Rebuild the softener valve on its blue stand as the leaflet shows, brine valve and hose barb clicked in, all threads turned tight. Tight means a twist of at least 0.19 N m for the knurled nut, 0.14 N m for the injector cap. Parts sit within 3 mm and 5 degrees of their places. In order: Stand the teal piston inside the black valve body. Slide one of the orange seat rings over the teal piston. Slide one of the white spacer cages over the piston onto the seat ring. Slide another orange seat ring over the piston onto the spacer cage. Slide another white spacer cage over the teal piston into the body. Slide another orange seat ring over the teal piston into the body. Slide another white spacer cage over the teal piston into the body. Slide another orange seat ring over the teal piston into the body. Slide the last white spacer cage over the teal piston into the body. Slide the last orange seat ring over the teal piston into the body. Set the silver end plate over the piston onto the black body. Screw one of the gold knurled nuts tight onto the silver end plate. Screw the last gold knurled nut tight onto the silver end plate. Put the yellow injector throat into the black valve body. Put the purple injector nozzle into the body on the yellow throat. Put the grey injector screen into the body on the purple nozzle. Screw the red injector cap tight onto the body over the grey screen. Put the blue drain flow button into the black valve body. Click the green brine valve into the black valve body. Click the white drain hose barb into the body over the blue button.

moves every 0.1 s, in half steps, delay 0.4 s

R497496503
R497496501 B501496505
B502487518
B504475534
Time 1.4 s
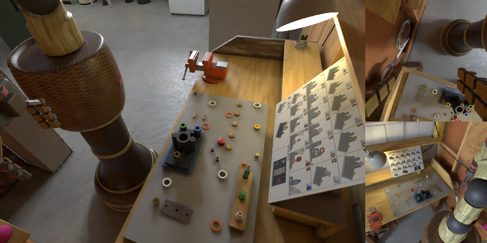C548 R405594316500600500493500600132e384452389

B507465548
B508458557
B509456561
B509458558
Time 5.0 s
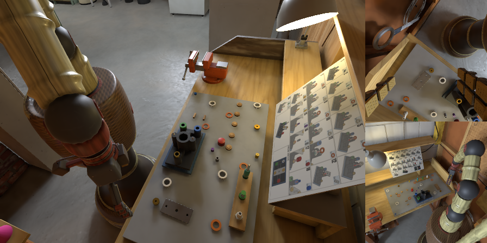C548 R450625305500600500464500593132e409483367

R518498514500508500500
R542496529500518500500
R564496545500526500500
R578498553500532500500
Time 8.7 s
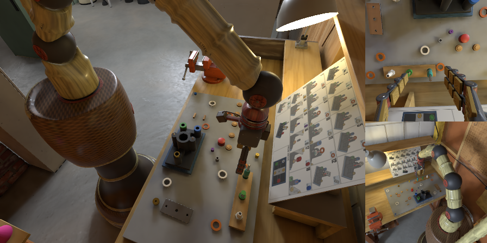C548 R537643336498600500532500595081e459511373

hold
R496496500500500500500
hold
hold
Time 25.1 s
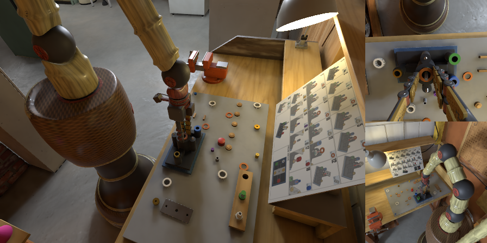C548 R486652371500600500532500595033e436493389

hold
hold
R497482501
R497466501
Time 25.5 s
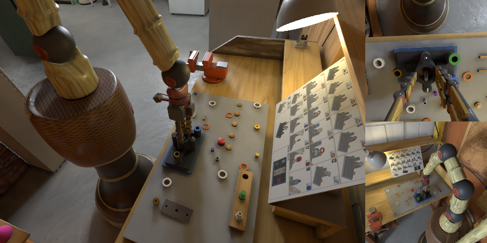C548 R486652371500600500532500595044e436493389

R497454501
R495454496
R488462477
R476474455
R466486431
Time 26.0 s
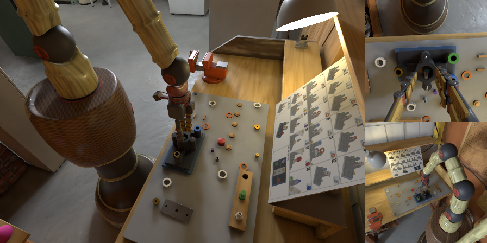C548 R486649371500600500532500595044e434491390

R458500415
R456520409
R458536415
R462554425
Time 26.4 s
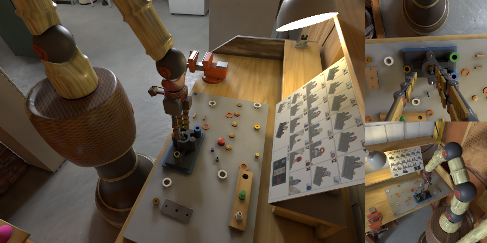C548 R484641366500600500532500595044e428487390

R466566438
R475576452
R480576465
R485564478
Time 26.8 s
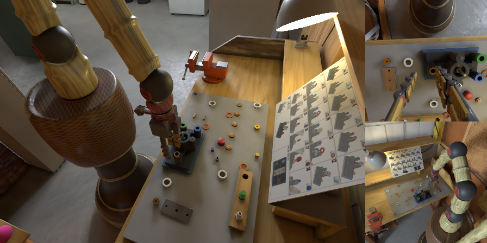C548 R475645346500600501532499595044e427490379

R491546490
R494524498
hold
hold
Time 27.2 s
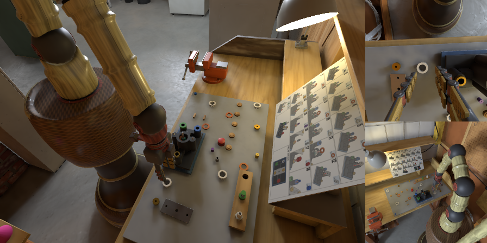C548 R470661335500600501533499595044e432500367

hold
R500510500
R500524500
R497526501
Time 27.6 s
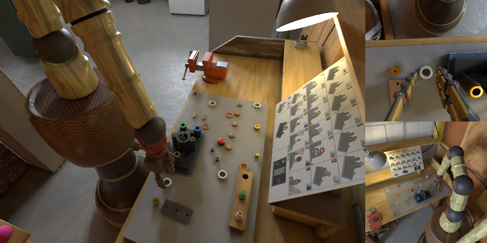C548 R469668333500600500532500595044e434505363

R497518503
R497506501
hold
hold
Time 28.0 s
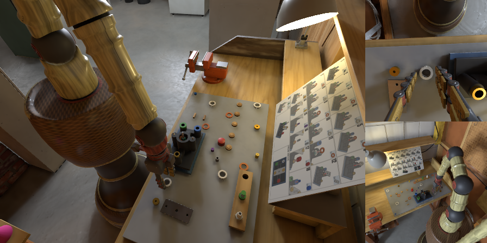C548 R469671333500600500532500595044e436507362

R497496501500500500482
hold
hold
hold
